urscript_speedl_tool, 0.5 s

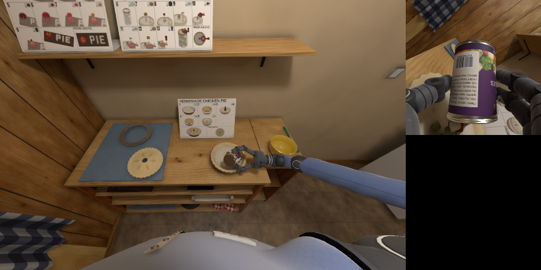R 185 703 433, -100 1 8, 4 -79 62, 59, tips 0 -41 176, 15 40 178, -15 41 178. Base. Head 0 49. Camera 835, 0 75 66, 100 1 0

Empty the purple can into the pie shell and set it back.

speedl(in_tool([-0.005, -0.004, -0.003, -0.23, 0.19, 0.35]), a=5)
rq_move(181)
set_thumb([0.000, 0.000, 0.000])
set_index([0.000, 0.000, 0.000])
set_middle([0.000, 0.000, 0.000])
set_base([0.000, 0.000, 0.000])
set_head([0.00, 0.00])
